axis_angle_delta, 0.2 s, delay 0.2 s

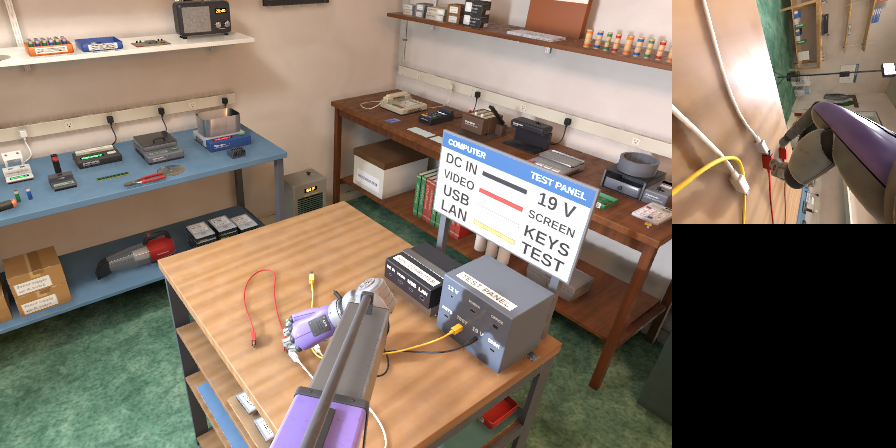R 760 155 47, 44 50 -74, -74 67 1, 7, tips 15 29 122, 15 66 122, 6 36 87, -9 31 79, -18 32 71. Base. Camera -7 -96 825, 84 19 -50, 23 -97 2

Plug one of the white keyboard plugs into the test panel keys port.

position: -0.3 0.0 -0.5; rotation: -0.25 -0.78 0.58 0.4; gripper: 0.7; thumb: 0.0 0.0 0.0; index: 0.0 0.0 0.0; middle: 0.0 0.0 0.0; ring: 0.0 0.0 -0.1; little: 0.0 0.0 0.1
base: 0.0 0.0 0.0
